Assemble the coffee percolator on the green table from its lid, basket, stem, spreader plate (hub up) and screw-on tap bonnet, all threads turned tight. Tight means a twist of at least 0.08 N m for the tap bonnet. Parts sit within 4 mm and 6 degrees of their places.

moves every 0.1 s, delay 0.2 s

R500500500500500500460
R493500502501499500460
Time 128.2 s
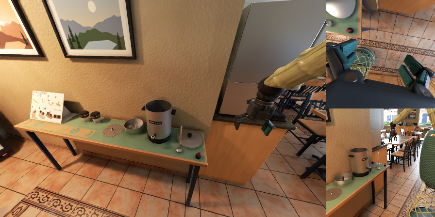C530 R612598360500600500594500467112e584470266

R483500506502497500460
R471501510503495499460
R461502514505494499500
R454502517506493500500
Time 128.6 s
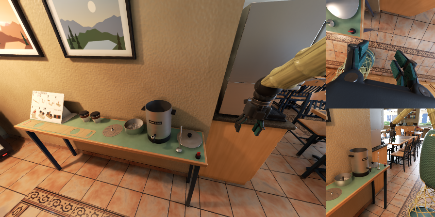C530 R605598363501600503596500471072e581470267

R451502518506492500500
R451502518506491500500
R450502518506491500500
R450502518507492500500
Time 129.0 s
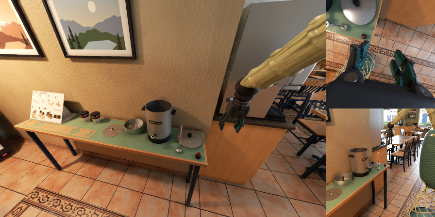C530 R585599370501599511598501482057e573469268

R449502518507492500500
R449502518506491500500
R450503519506491500500
R450503519507492500500
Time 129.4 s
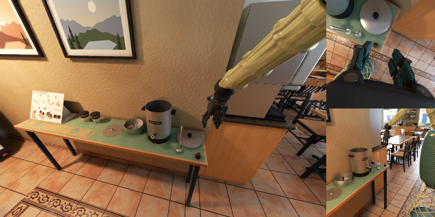C530 R563600378500598520600501495057e564469271

R449502519507492500500
R451502517506492500500
R456502516506492500500
R465501514505493500500
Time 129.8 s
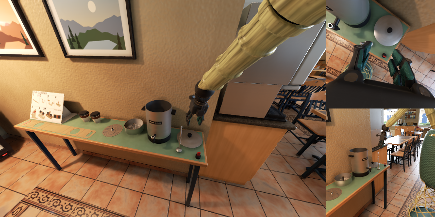C530 R541602385497596529600501507057e554471275

R475501509504495500500
R486500505
R495500502
hold
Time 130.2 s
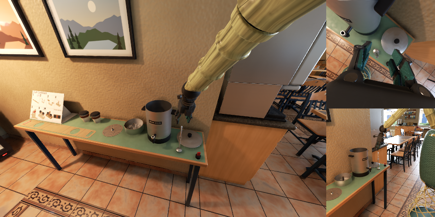C530 R530602389496594534599499515057e549473277

hold
R500501500
R500511501
R500522502
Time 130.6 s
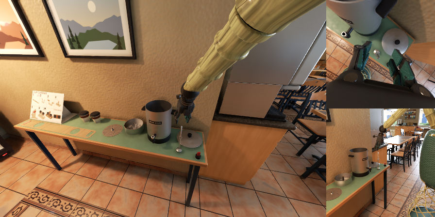C530 R529603390495594534599500515057e549473278

R500528502500500501500
R500527501
R501522500
R500515500
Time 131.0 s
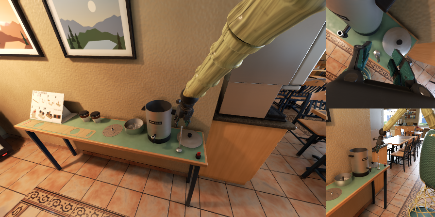C530 R529614390494594534599501515057e549477284

R499508500
hold
hold
R500499499500500500460
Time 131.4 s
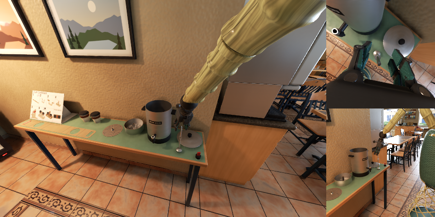C530 R529618390494594534599501515057e548479287

R500500500500500500460
R500500500500500500460
R500500500500500500469
hold
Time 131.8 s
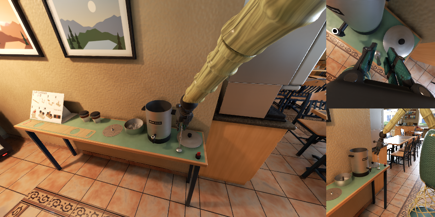C530 R530618390494594534599501515011e549479287

hold
hold
hold
R500488499
R500476498
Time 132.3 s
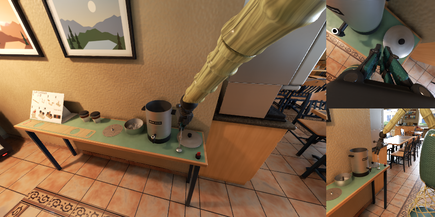C530 R530618390494594534599501515008e549479287

R499464493
R499457488
R499452483
R499452479
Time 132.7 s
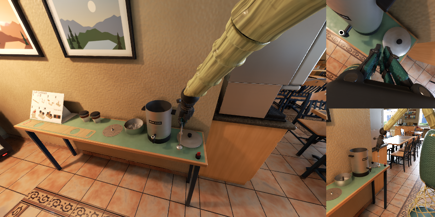C530 R529604388494594534599501515008e550472277

R499455477
R499461478
R500471484
R500481489
